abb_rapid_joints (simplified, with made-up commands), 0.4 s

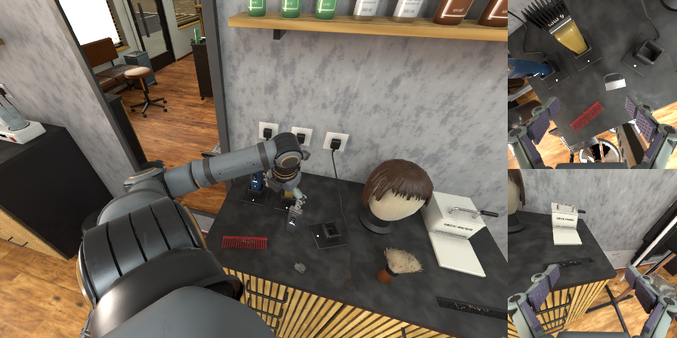R joints -6 12 104 30 -29 146, 606 -223 142, 92 20 -33, 28 -93 25, 106. L joints -1 60 122 50 -97 35, 435 380 185, 20 14 -97, 18 -98 -10, 106. Torso joints 850. Camera 101 69 710, 42 60 -68, 82 -58 0
T_ROB_R: MoveAbsJ [-5.8,12.1,104.3,30.2,-28.7,146.0], v10, fine, tool0;
T_ROB_R: g_MoveTo 105.9;
T_ROB_L: MoveAbsJ [-1.4,59.6,122.1,50.1,-97.5,35.4], v10, fine, tool0;
T_ROB_L: g_MoveTo 106.0;
Set_torso [849.7];

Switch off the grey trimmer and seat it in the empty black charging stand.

T_ROB_R: MoveAbsJ [-5.7,12.1,104.3,30.3,-28.6,145.9], v10, fine, tool0;
T_ROB_L: MoveAbsJ [-1.9,57.7,122.8,47.8,-97.4,36.0], v30, fine, tool0;
